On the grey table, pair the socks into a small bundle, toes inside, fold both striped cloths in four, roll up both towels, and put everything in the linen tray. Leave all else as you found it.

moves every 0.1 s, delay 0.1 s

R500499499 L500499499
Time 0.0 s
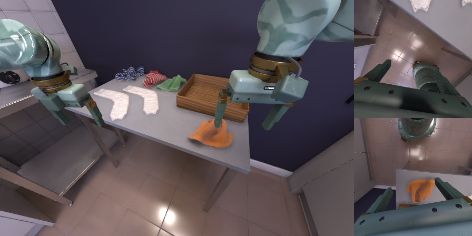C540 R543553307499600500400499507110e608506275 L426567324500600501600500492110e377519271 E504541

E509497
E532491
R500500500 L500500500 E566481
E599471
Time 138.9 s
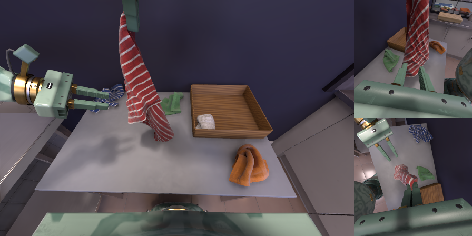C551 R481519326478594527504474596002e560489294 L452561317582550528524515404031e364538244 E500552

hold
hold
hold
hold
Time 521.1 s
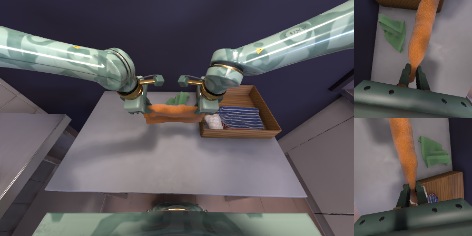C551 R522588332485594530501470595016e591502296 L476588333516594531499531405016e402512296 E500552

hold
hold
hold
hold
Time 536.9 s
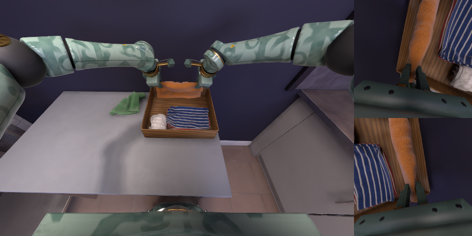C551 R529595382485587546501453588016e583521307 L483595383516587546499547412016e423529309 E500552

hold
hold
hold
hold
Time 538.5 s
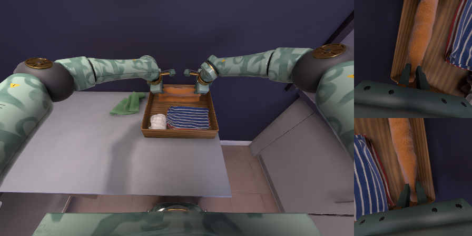C551 R529610389485587546501453589016e577534310 L484610390516587546499547412016e430541311 E500552

R500515512502500500500 L501515512502500500500
R500515513 L500515512
R499514512502500500500 L500514512502500500500
R500513511 L500513511
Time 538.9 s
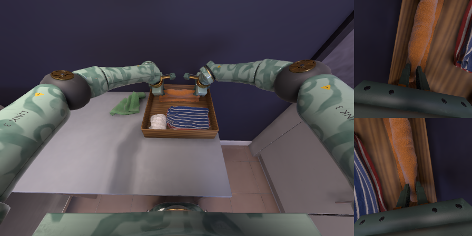C551 R530618395485587547501452588016e572543310 L484617395516587547499548412016e437549311 E500552

R500511509502500500500 L500511508502500500500
R500510506502500500500 L500510505502500500500
R500509502504500500500 L500509502504500500500
R500509498506500500500 L500509499506500500500
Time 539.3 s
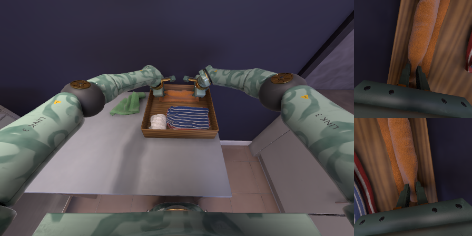C551 R530623398485586549501450587016e567549310 L484623399516586549499550413016e443554310 E500552

R501509495506500500500 L500508496507500500500e489496500
R501507494506500500500 L499507495507500500500
R500506495506500500500 L499505495506500500500
R499505495506500500500 L500506495505500500500
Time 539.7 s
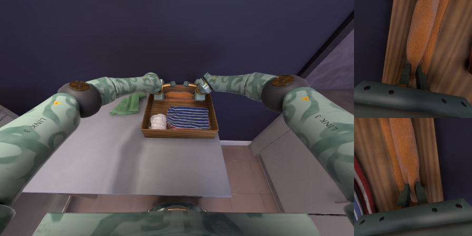C551 R530627398485581556501443582016e570550310 L484627398516581557499558418016e440554310 E500552

R499503497
L500501498501500500500
hold
R500500499500500500500
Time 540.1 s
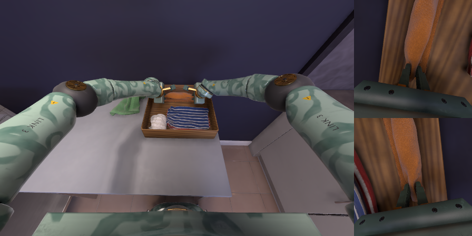C551 R529628397485578561501439579017e571549310 L484628397516578561499561421016e437554311 E500552

hold
hold
R500499499500500500506 L500500498500500500507
R500499497500500500511 L500499497500500500512
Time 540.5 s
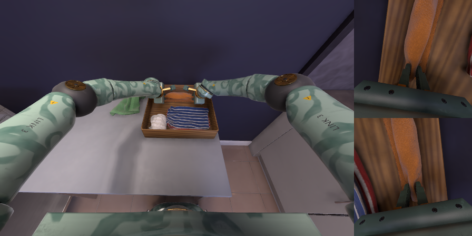C551 R529628396485578561501438579017e571549310 L484628397516578561499562421016e437554311 E500552

R500498496e507500499 L500498496
R500498495500500500505e509501499 L500499495499500500506
R500497495 L500499494
R500495494 L500498493
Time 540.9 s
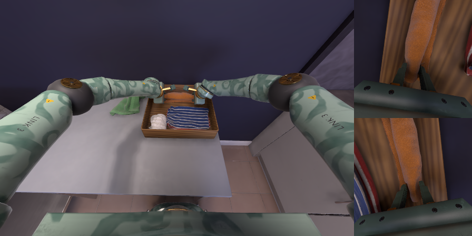C551 R529628395485578561501438579032e574549310 L484627396516578561499562421033e435552311 E500552

R500492493499500500500 L499494492
R500489492 L499489491499500500500
R501485490498500500500 L500484490498500500500
R500482488498500500503 L500481489498500500500e491481501
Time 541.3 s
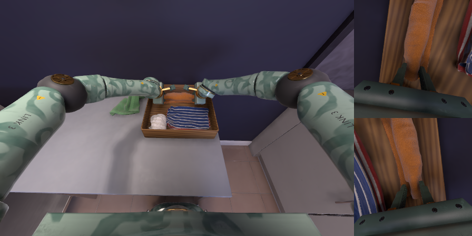C551 R530625392485578561501439579032e577545309 L484624392516578560499561421033e432549311 E500552

R500479487498500500500 L501479488498500500500
R500478486498500500500 L500479486498500500503
R500477484496500500500 L500478484496500500500
R499476481494500500500 L499476482494500500504
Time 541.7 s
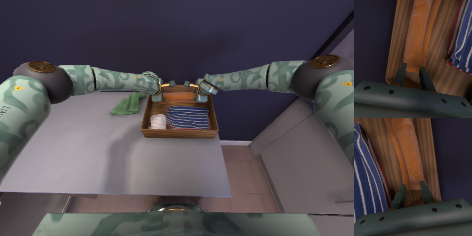C551 R530617387485580558501441581035e581537309 L484616388516580558499559419033e427541311 E500552

R498475478493500500500 L498474478493500500500
R497473475493500500503 L497473475493500500500
R496472473493500500500 L496472473493500500500
R496472472493500500500 L496472472493500500500
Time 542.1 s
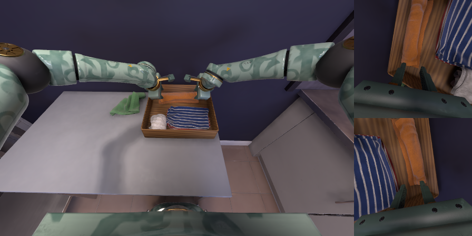C551 R529606378485585551501448586039e586527307 L483606379516584551499552414037e421532309 E500552

R495473473493500500500 L496473473493500500503e488475492
R496475475493500500500 L497475475493500500500
R496478478493500500500 L497478478493500500500
R497482482493500500500 L497482482493500500500
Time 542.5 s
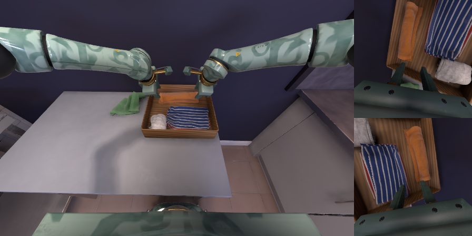C551 R527595367485589543501457590038e589518304 L481595368516589543499544410040e416522306 E500552

R498490490 L499489490495500500500
hold
L500499500
R500499500
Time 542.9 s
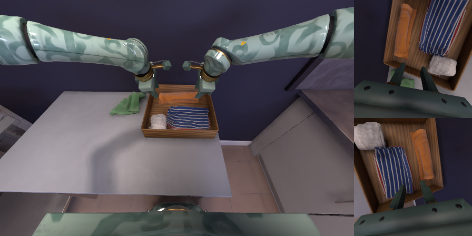C551 R526590362485591537501462593038e590514302 L480590363516592537499538407040e414518304 E500552

hold
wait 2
R500499500
hold
R500499499
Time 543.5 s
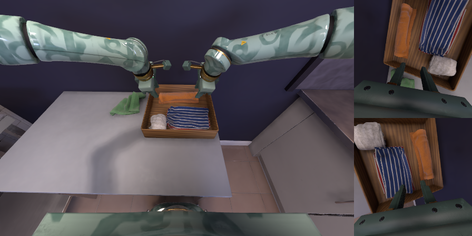C551 R526590362485591537501462593038e590514302 L480590363516592537499537407040e414518304 E500552

hold
hold
R499505509502500500496 L503506509502500500494
R498511519504499501490 L505512519504500499488
R497517526505499501500 L507517526505501499500
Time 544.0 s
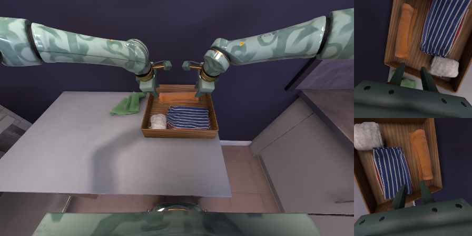C551 R526591365484591539501461592028e589515303 L481592366516591538499539408040e415519305 E500552

R496518529505500501494 L509518530506501499482
R495519532505500501500 L510519532506501499500
R495520534506499501494 L510519533506500499478
R495521534506499501500 L509520534506500499500e524523508
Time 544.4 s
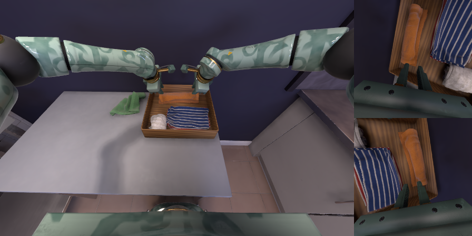C551 R524599378483588545501455589016e584523307 L485599378518588545499546411016e421528309 E500552

R496521533506499501494 L509521533506501498494e525524507
R496521531506499501500 L508521531506501498500
R496521528506500501497 L507521528506501499497
R497519524506500502500 L505520524506500499500
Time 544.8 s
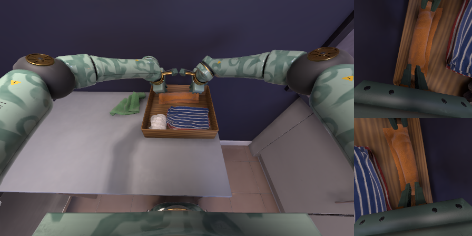C551 R523609392481584551500448585005e576535310 L488609392520584551499552415005e431539311 E500552

R498519519506499502500 L504519519506500499500
R499519515505499501500 L502519514505500499500
R499519511503500500500 L501519511
R500519509502500500500 L500519509502500500500
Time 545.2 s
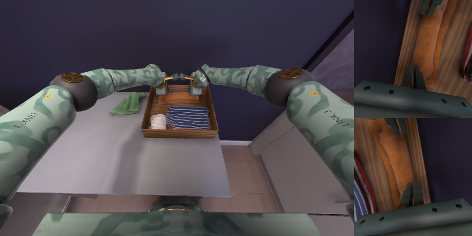C551 R522618399479580556501443582005e569546310 L490617400521580556499557418005e440549311 E500552

R499518508502500500500 L500518508502500500500
R499515506502500500500 L500514506503500500500
R500510503502500500500 L500510503
R500505500 L500505500
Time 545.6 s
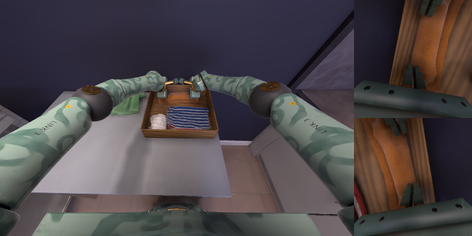C551 R522625402479579558501441581005e563554309 L490625403522578558499560420005e447557309 E500552

R500501498500500500500 L500501498499500500500
R500499495499500500500 L500500495
R501499493498501500500 L500500492499500500500
R500499490 L500500490499500500500
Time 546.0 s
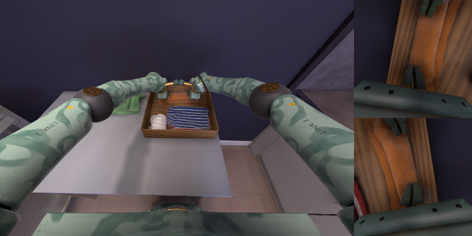C551 R522626401480579558501441581005e563555309 L490626402522579557499559419005e447558309 E500552

R500500487499500500500 L500499489498500500500
R500500486498500500500 L500499487
R500500486 L500499485498500500500e487487503
R500499485498500500500 L499499485
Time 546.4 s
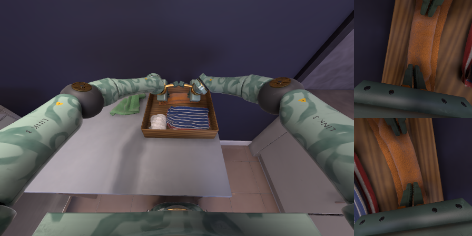C551 R522626396480580556501443582005e568552310 L490626397521580556499557418005e441555310 E500552

R500499485e510488501 L499500485498500500500
R501500485498500500500e508489501 L500500485498500500500
R500500486 L500499486498500500500
R500499486498500500500 L500499487
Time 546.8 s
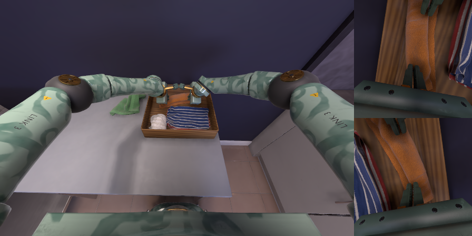C551 R522626390480581554501445583005e572547310 L490626391521581554499555417005e436550311 E500552

R500499487 L500500487498500500500
R500499489498500500500 L500499489
R500500492 L500499492498500500500
R501500495 L500500495
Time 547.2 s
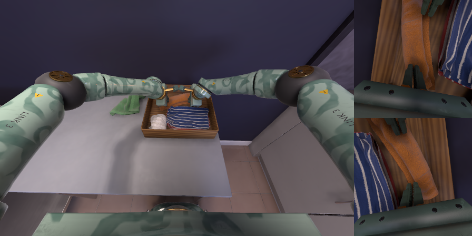C551 R522626386480583553501447585005e575544310 L490626386521583552499554416005e433548311 E500552

L500500498
R500499499
hold
hold
R500497500 L500499503501500500500
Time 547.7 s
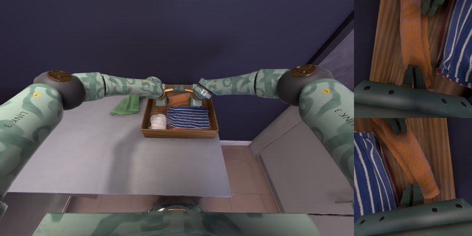C551 R522626385480583552501447585005e576544310 L490626385521583551499553415005e432547311 E500552

R500494500 L500499507502500500500
R500492500 L500499511502500500500
R500491499 L499499513502500500500
R500490499 L500499514502500500500
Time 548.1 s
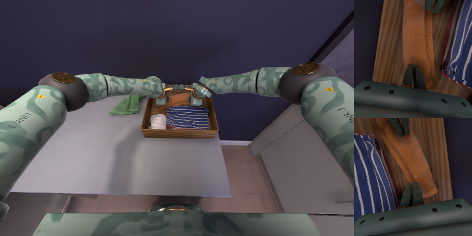C551 R522623385480583552501447585005e576543310 L489626389521582553499554416005e434549311 E500552

R500489500 L499499515503500500500
R500489500 L499500516
R500489499 L500499516502500500500
R500490499 L500499515502500500500
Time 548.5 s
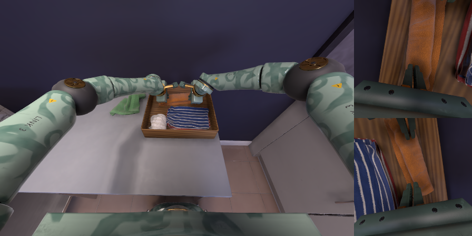C551 R522619385480583552501447585005e577540310 L489626396521581555499557418005e438552311 E500552

R500490500 L500498514503500500500
R500492500 L499499512503500500500
R500493500 L499499510
L500500505
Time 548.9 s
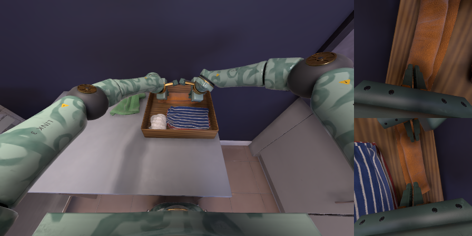C551 R522616385480583552501447585005e578537310 L489625401522579558499559420005e444556310 E500552

R500498499 L500499502501500500500
L500499500
hold
R500499499499501500505 L500498499500500501505
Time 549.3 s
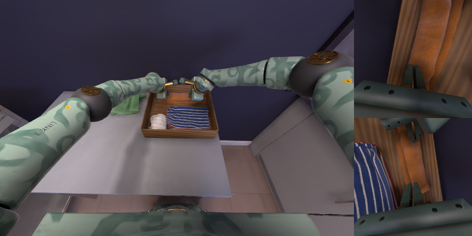C551 R522615385480583552501447585005e578537310 L489626402522578558499560420005e446558310 E500552

R501498499498505501500 L500492497500501503500
R501496498497510501510 L500486495499502506508
R502494497497513501500 L498481493499502508500
R502494497497514502505 L498479492499502508505e493476504
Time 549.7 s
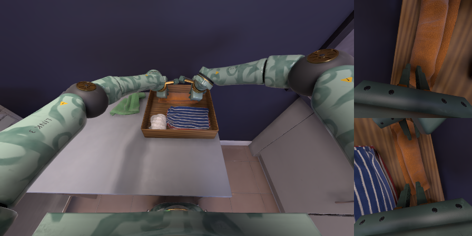C551 R522614384484584551510450586015e577536310 L489622401518580558494559420015e445554310 E500552

R502495498496514502500 L499482492499502508500
R501497498496514502500 L500487492499503508500
R502498499497515504500 L499493492499508509500
R502499500498515506504 L498498493500513509504
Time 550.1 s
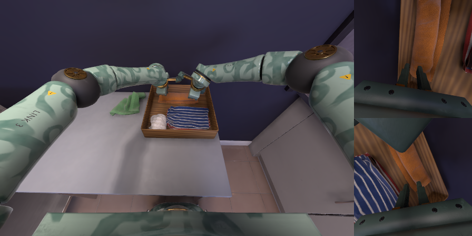C551 R523613384491587549530455584020e575534310 L489615398511582556484557420020e443546312 E500552

R502500500498516507500 L499500493500516510500
R501501499498516507500 L500500493499517510500
R501501499499516508500 L500500492499516510500
R501501500499515508504 L499500492500516510504
